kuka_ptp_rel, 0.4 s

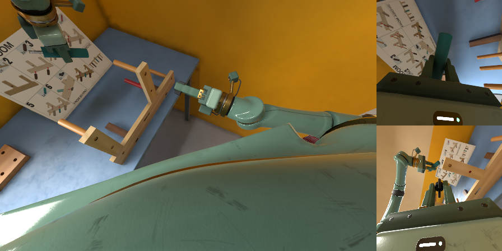R joints 8 54 -49 136 -45 -17 150, 371 -60 284, 66 75 -1, 36 -33 -87, 20. L joints 107 30 -108 83 115 -103 7, 580 250 306, 20 27 -94, -95 -18 -25, 26. Torso joints 416. Base. Camera 110 4 631, 37 -13 -92, -30 -95 2

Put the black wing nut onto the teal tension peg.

R: PTP_REL {A1 0.03, A2 -0.01, A3 -0.06, A4 0.02, A5 0.03, A6 -0.05, A7 -0.03}
R: GRIP(10.2)
L: PTP_REL {A1 1.92, A2 -4.58, A3 -4.92, A4 2.18, A5 1.57, A6 3.67, A7 34.86}
L: GRIP(16.8)
